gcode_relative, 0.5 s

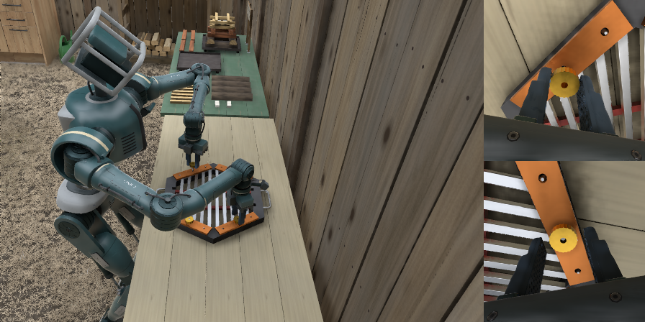R 519 -100 66, 0 0 -100, 57 -82 0, 41. L 297 162 72, 0 0 -100, 95 -30 0, 28. Base. Camera 584 -1095 1037, -6 81 -59, 99 12 7

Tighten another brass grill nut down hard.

T1 G91 G1 X0.0 Y0.1 Z-10.7
T2 G91 G1 X-0.1 Y-0.3 Z-11.6 A0.0 B0.0 C0.0 S0.4
